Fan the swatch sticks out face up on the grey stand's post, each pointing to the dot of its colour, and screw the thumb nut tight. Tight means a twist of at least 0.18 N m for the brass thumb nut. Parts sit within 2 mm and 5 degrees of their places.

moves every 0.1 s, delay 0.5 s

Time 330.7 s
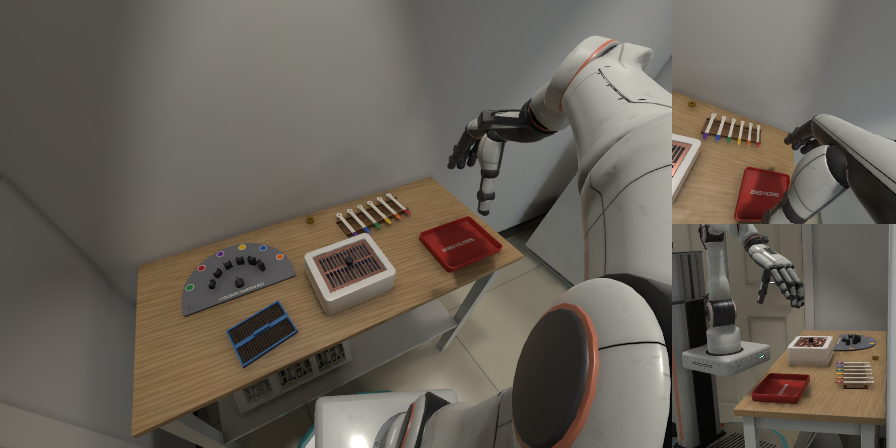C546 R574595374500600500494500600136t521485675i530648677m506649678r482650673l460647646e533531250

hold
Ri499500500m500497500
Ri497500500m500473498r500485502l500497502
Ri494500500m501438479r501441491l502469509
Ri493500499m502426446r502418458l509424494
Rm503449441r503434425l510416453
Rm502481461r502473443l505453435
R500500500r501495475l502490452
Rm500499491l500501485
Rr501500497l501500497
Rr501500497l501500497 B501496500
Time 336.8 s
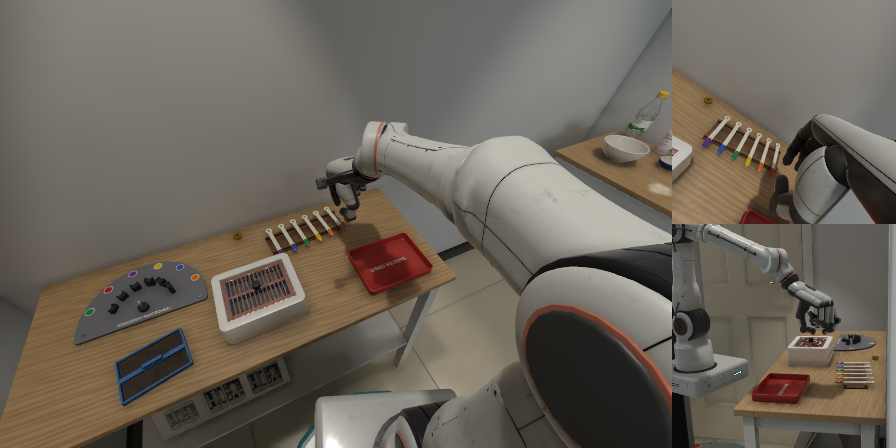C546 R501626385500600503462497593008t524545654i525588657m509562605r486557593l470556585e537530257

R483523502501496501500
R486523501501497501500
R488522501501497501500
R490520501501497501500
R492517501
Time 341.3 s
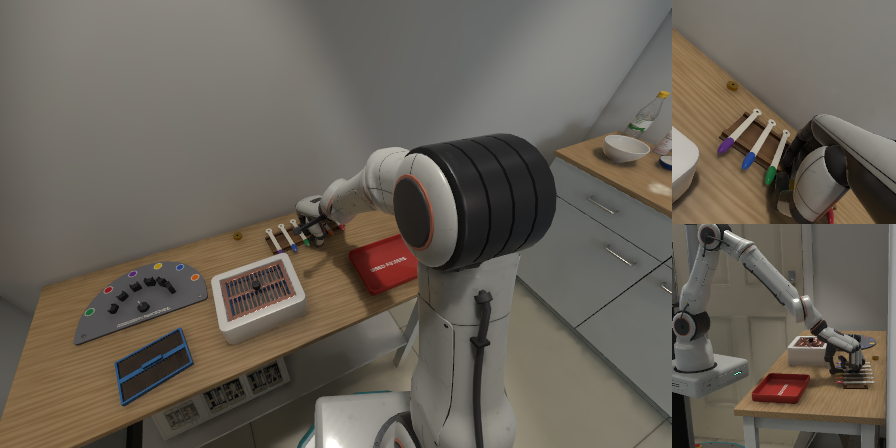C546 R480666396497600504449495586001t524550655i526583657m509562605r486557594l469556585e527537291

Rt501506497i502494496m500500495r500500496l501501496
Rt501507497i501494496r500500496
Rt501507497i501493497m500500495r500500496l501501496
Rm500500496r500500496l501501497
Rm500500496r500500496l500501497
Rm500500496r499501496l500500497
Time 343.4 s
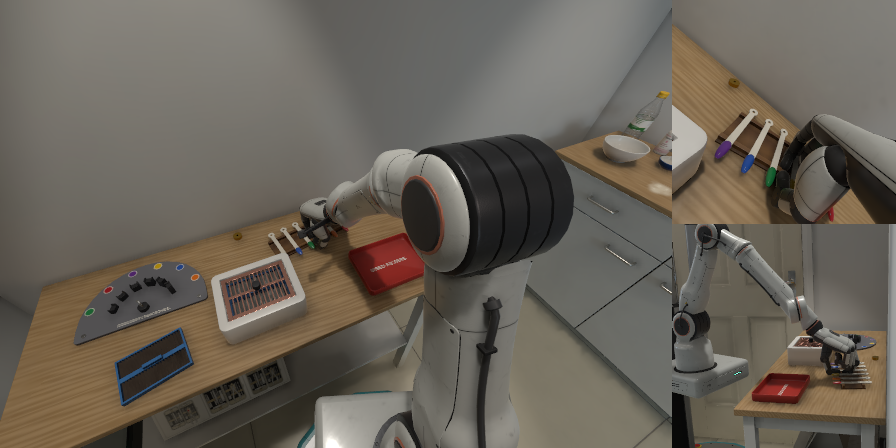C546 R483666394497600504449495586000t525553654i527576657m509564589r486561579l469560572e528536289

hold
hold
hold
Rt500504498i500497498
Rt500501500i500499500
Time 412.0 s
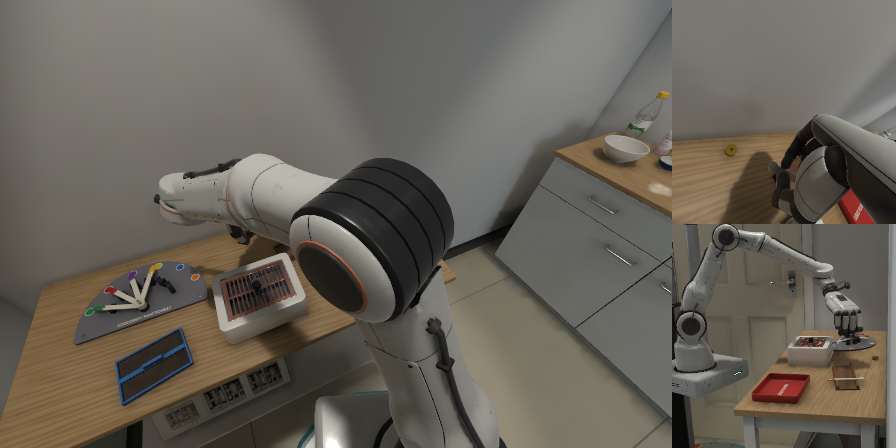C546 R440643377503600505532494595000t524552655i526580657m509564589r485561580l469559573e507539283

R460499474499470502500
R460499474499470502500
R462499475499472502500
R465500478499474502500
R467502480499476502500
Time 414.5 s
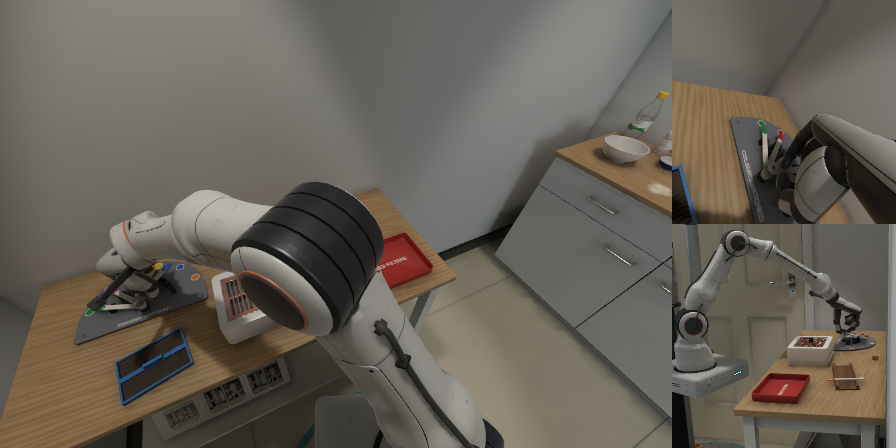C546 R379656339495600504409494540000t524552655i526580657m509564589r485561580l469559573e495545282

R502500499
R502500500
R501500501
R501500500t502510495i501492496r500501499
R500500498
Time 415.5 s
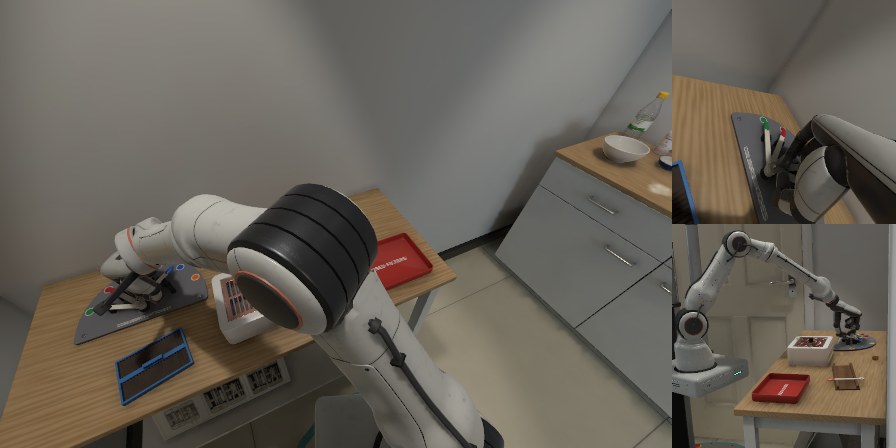C546 R379659339495600504409494540000t524552655i526580657m509564589r486561580l469559572e494546283

Rt502506497i501495497
Rt500501499i500499499
Rt500499500i500501500
Rt500498500i500502500
Rt500497500i500503500
Ri499503501
Rt500499500i499503501
hold
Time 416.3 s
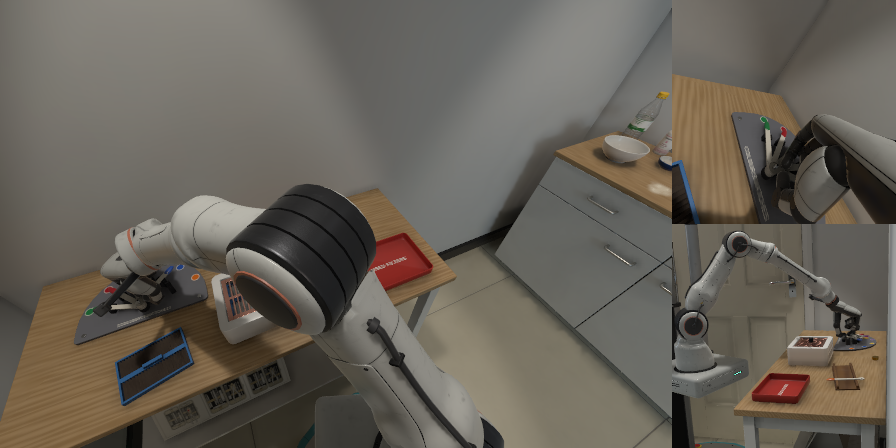C546 R379660339495600504409494540000t524552654i526580656m509564589r486561579l469559572e494546283

R501499500i499503501
hold
R501499500
R501498500
R501496500r501500500l499500500
R501491499i500500501
R503484500500501500500i500499500m500498507r501496504l501497504
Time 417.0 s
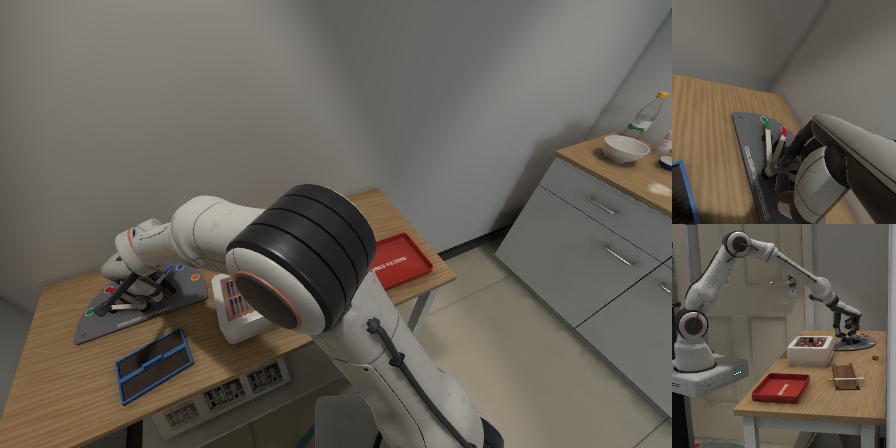C546 R379660339495600504409494540004t524549654i525584656m509564589r486561579l469559572e494546283

R509477504500503500500m500497510r500495506l501499504
R517475510500507500500m500498511r499498508l502498507
R527479515500513500500m500498506r499500506
R534484520500519499500t501500500m499500503r500500503l500500502
R538489523500522499500m499501503r500500503l500500502
R540493524500522499500m500501503r500500503l500500502
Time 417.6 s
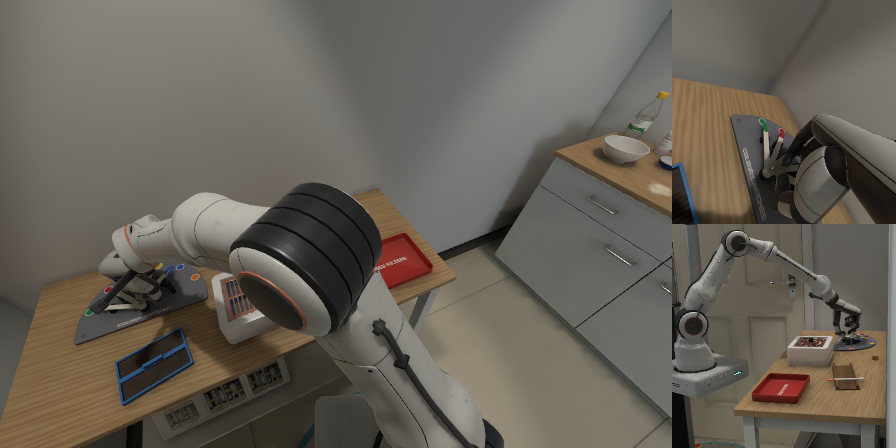C546 R380656339495600504409494541004t524549654i525584657m509563591r487560581l468558573e495545282

R542496525500523499500m500501503r500500503l500500502
R544498526501524499500r500500503l501500502
R545499526501525499500l501500502
R544499526501525498500
R545500527500525498500l500499501
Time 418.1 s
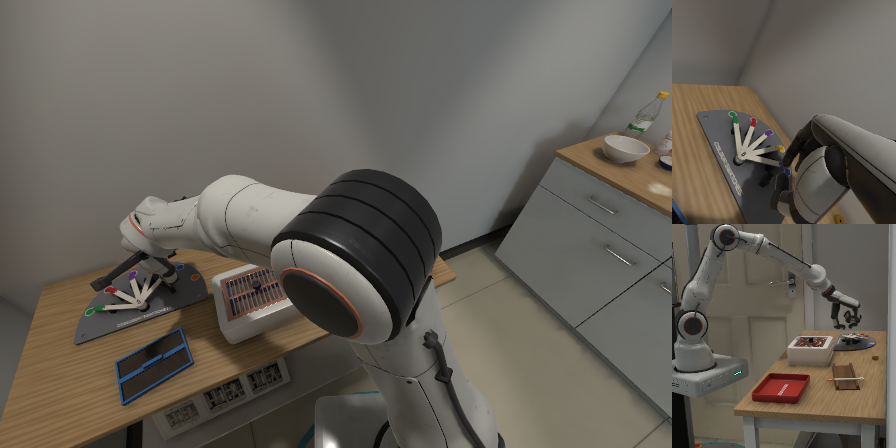C546 R394646348496600504423494564002t524549654i525584657m509561602r486557590l469556580e505539278

R544500527500524499500
R544500527501524499500
R545500527501525498500
R545500528500525498500
R545500528500525499500
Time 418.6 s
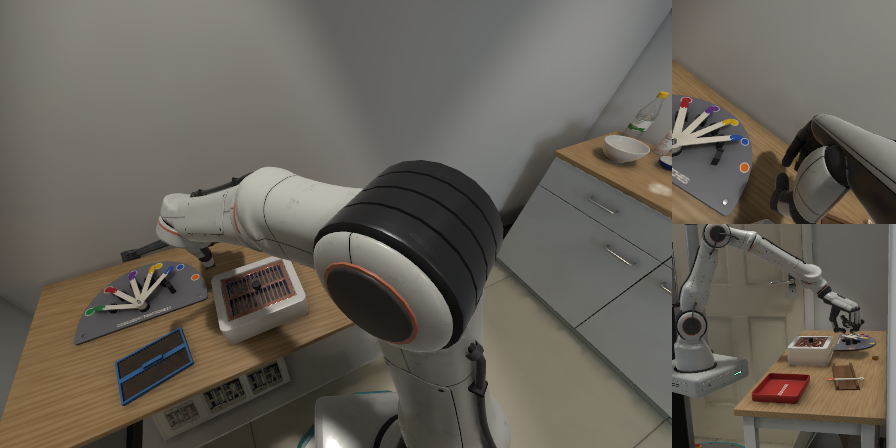C546 R418645363497600505460494591003t525549654i525584657m509562605r486557594l470556584e512536276

R544499528501525499500
R544500528501525498500
R544501528500525498500
R544500528500525499500
R544501528500525499500
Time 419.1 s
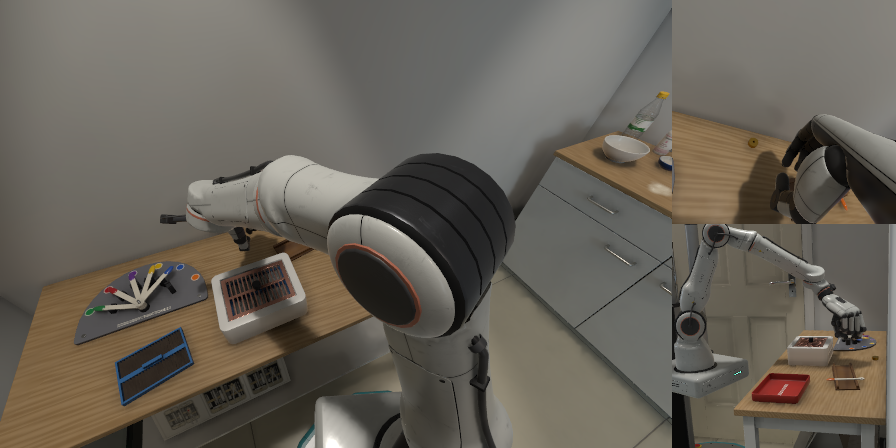C546 R442645378500600505505495600003t525549654i525584657m509562605r486557594l470555584e514536279

R545503528500525499500
R543507527500524499500
R542511526500523499500
R533516521501519499500
R524521516501514499500i501500499
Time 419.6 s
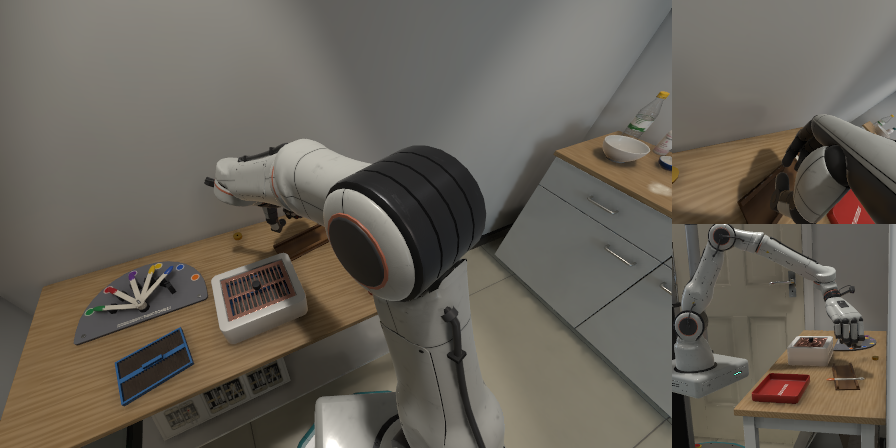C546 R466645394502600504550495587003t525549654i525584657m509562605r486557594l470555584e513539287

R513521508500508499500
R506519502500503499500i500499500
R501510499i499500500
R500503499
hold
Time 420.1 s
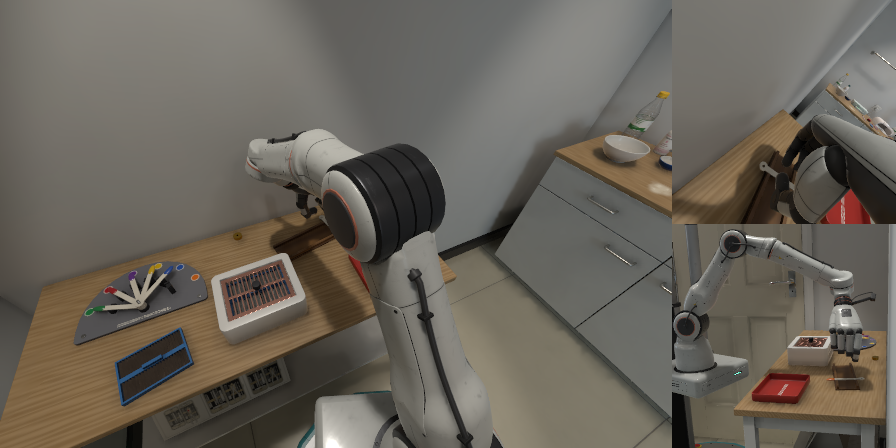C546 R487650408503600503581496558003t525549654i525584657m509562605r486557594l470555584e511546301

hold
R498505500
R496510501
R497510500
R499505499
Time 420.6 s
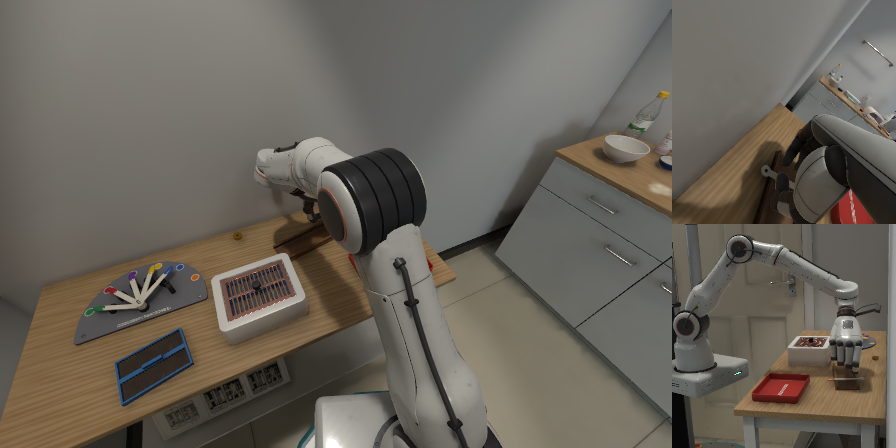C546 R491658411504600503585495552003t525549654i525584657m509562605r486557594l470555584e509550306

R502504499
R503505499
R503504499
R502502499
R502501499
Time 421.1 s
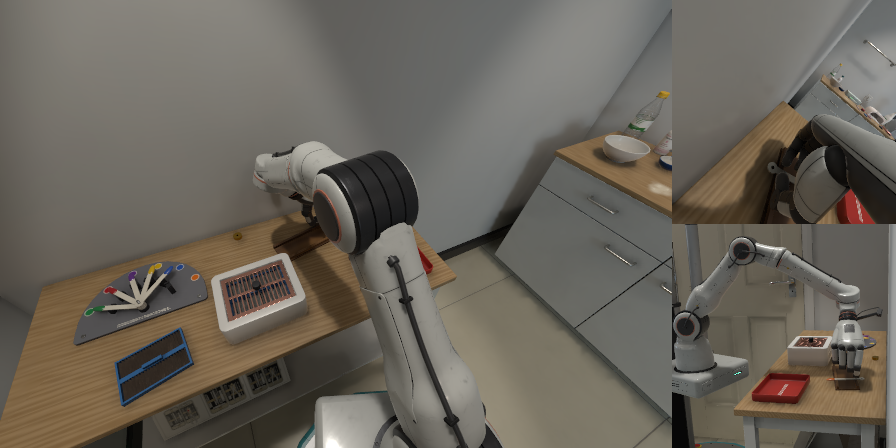C546 R489662411505600503585495552003t525549654i525585657m509562605r486557594l470555584e508552308

Ri501500500
Rm499500500
Ri500499500m500500501
Rt499502501i499497500
Rt500504500i500495500
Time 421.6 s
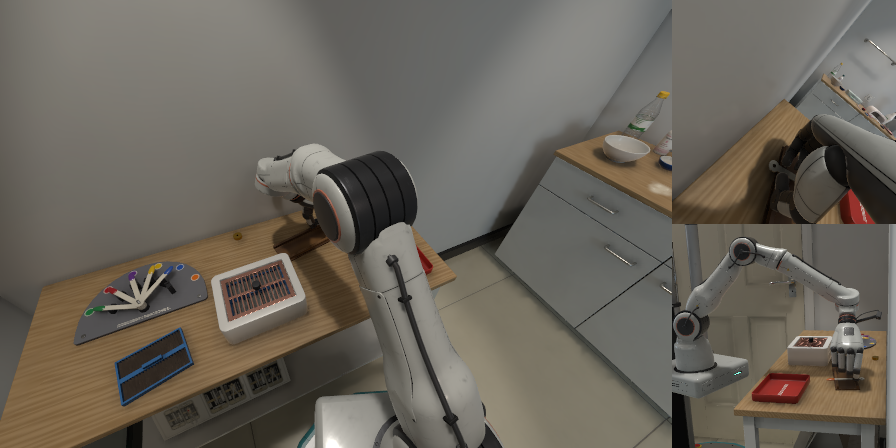C546 R490664411504600503585495552003t525549654i525585657m509562605r486557594l470555584e508553308

hold
Rt500504500i501495500
Rt500498500i499500500
Rt500501499i500497498m500500498r500500499l501500499
Rt501505497i501494496m500499495r500500496l501501496
Rt501508497i502492496
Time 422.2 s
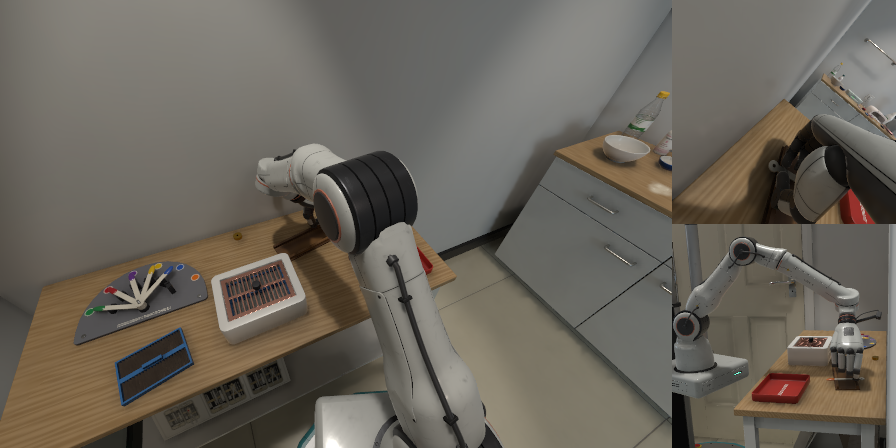C546 R490664411504600503585495552000t524552654i526581657m509562606r486557594l470555584e508552308

Rm500500495r500500496l501501496
Rm500500495r500500496l501501497
Rm500500495r500500496l500501497
R501500500m500500496r500501496l500501497
Rm500500496r499501496l500501497
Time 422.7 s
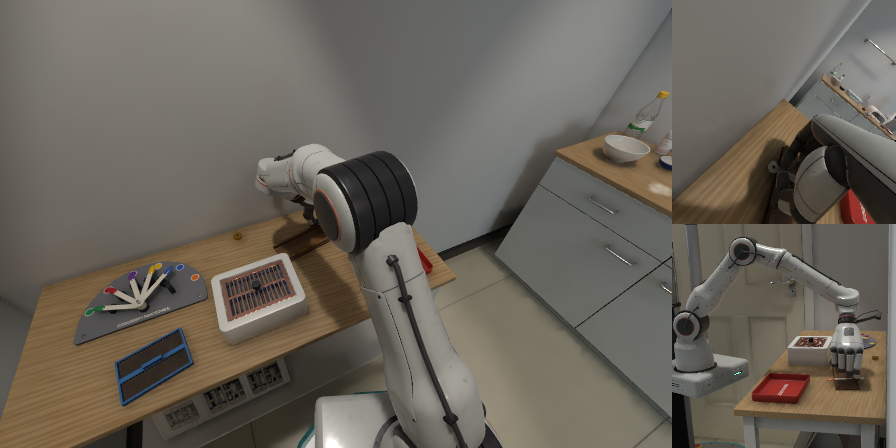C546 R490664411504600503585495552000t525552654i526580656m509561602r486557591l470556582e508553308

R501498499m500500496r499501496l500501497
R501492499
R500484499t501509496i501491496m500501497r500501497l500501497
R499474497500497500500
R495468494500495500500m500502498r500502498
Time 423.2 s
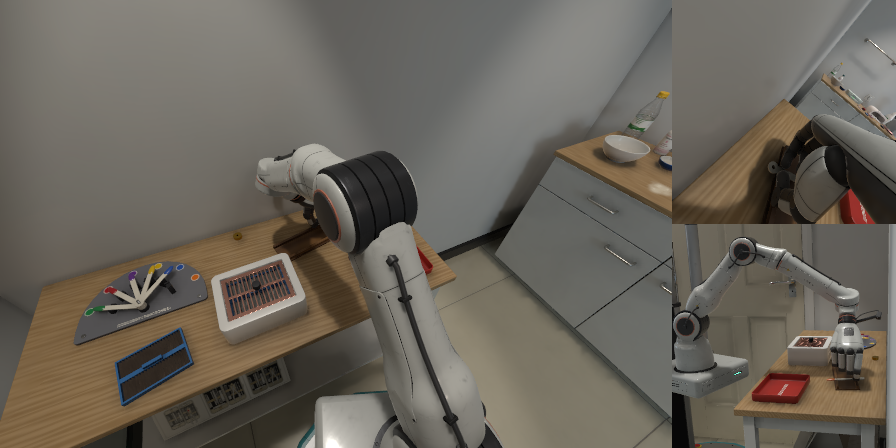C546 R490664411504600503585495552000t525552654i527580656m509561595r486557585l470558576e508553309

R485466487500490500500
R474469479500485500500
R466476473500482500500m500501500r499502499
R461485470500481500500
R459492470500482500500
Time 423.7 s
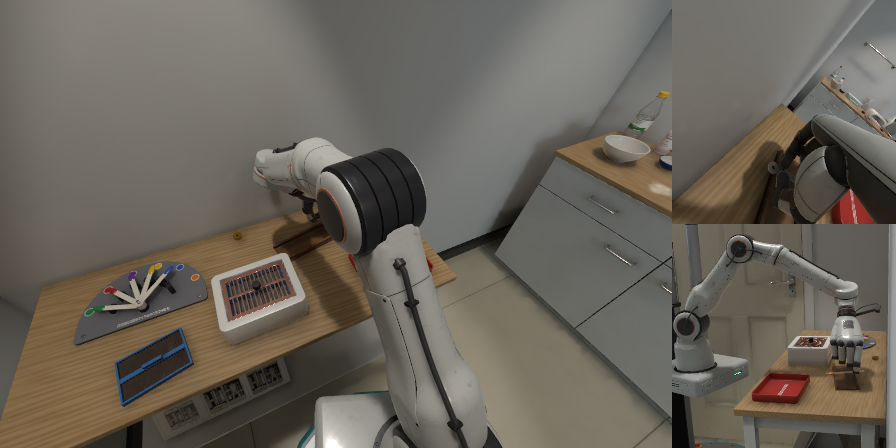C546 R490656410504600503584495555000t524552654i526579657m509562590r486558580l469559572e509550306

R458494469500481500500
R459497469499481501500
R459499469499482501500
R459499470499482501500
R458499470499481501500
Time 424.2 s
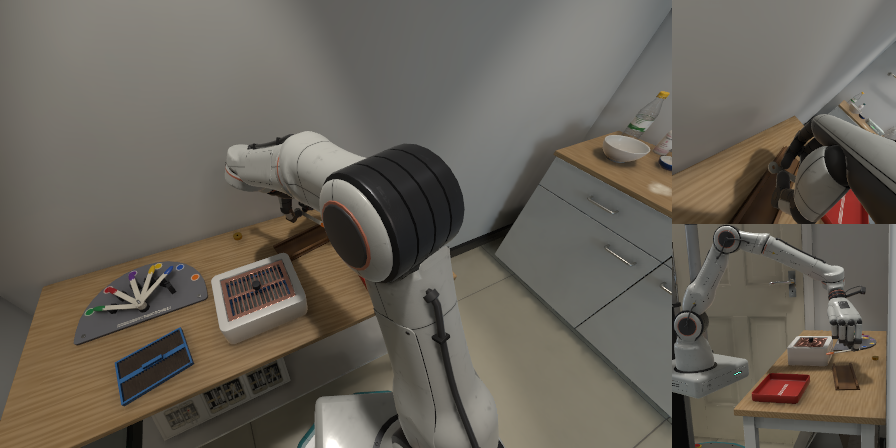C546 R472644398504600505563494577000t524552654i526579657m509564589r485561579l469559572e512541292

R458499470499481501500
R458500470499482501500
R457499471500481502500
R458499472500481502500
R458499471499481501500
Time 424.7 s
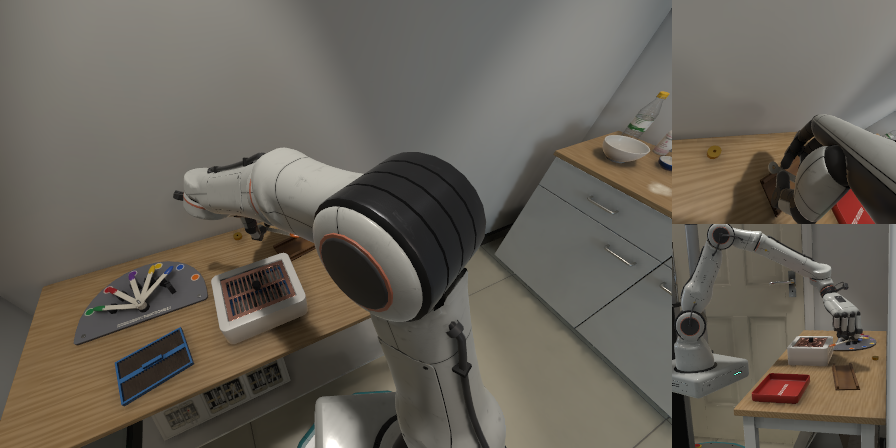C546 R449643381503600505532494594000t524552654i526579657m509564589r485561579l469559572e511538282

R457499472499481501500
R457499473499481502500
R457499473499481502500
R456500472499481501500
R457502473499482501500
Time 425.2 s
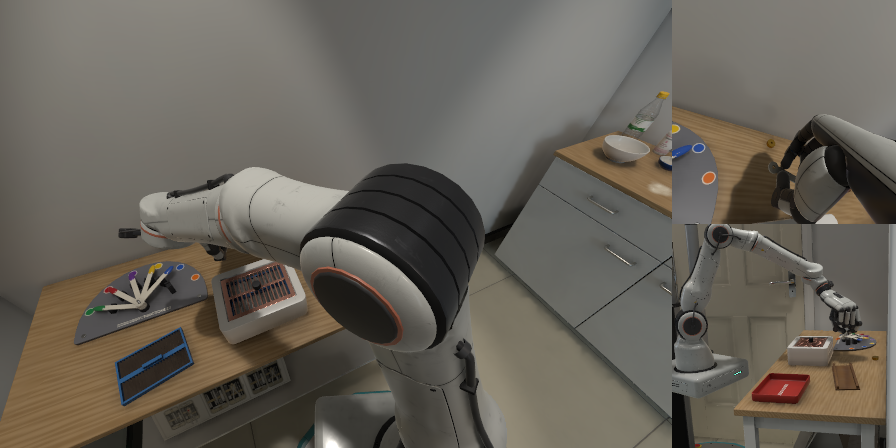C546 R425643365501600506497494600000t524552654i526579657m509564589r485561579l469559572e510537277

R458505473499482502500
R460509475500482502500
R467514480500485502500
R478518486499491502500
R488519493499495502500
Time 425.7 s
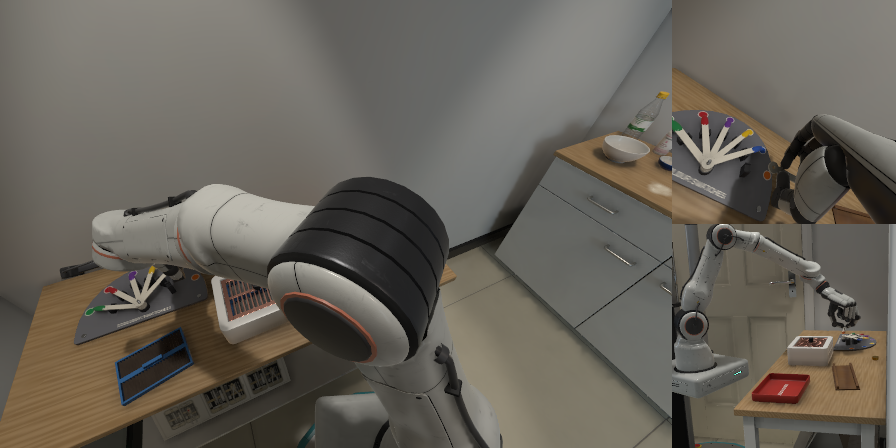C546 R401643349500600505462495592000t524552654i526579657m509564589r485561579l469559572e505538275

R496516499
R501510501
hold
hold
hold
